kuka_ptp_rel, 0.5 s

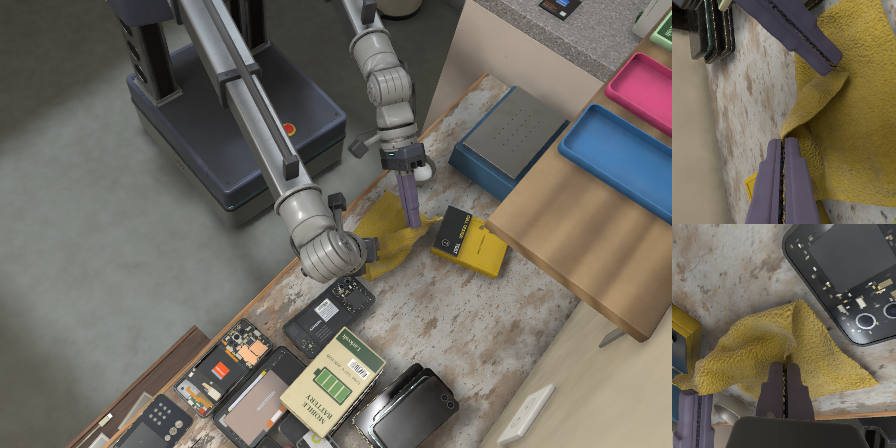R joints 15 201 212 35 -104 29, 813 -238 788, -10 59 -80, -66 -64 -40, 1. L joints -23 128 137 -2 -40 106, 832 -160 826, 72 -28 -64, -66 2 -75, 2. Torso joints 489. Camera 1074 -638 1740, -31 35 -88, 65 76 7

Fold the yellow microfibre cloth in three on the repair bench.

R: PTP_REL {A1 2.09, A2 -0.8, A3 -0.9, A4 5.87, A5 3.23, A6 -16.50}
R: GRIP(1.8)
L: PTP_REL {A1 -1.61, A2 3.8, A3 3.7, A4 -8.04, A5 -1.95, A6 11.54}
L: GRIP(0.0)
